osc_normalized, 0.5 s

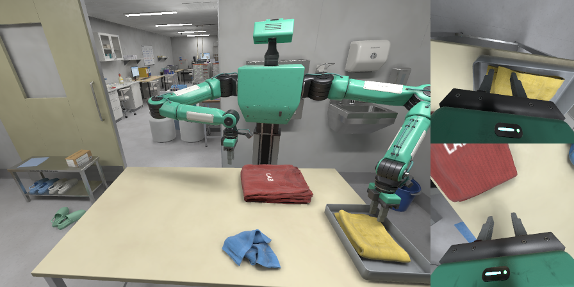R 383 -136 200, 0 1 -100, 100 4 0, 41. L 426 492 49, 8 2 -100, 97 22 9, 38. Base. Camera 1206 69 679, -86 -30 -42, -31 95 -4

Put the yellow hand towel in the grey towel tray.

[0.000, 0.000, 0.000, 0.000, 0.000, 0.000, 0.26, 0.010, 0.019, -0.114, 0.000, 0.000, 0.000, 0.31, 0.000, 0.000, 0.000]
